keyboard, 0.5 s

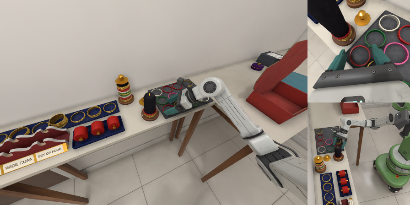R 78 437 398, -68 71 19, 27 0 96, 78. Base. Camera 1371, 0 72 70, 100 0 0

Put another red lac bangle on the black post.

> f9 x14
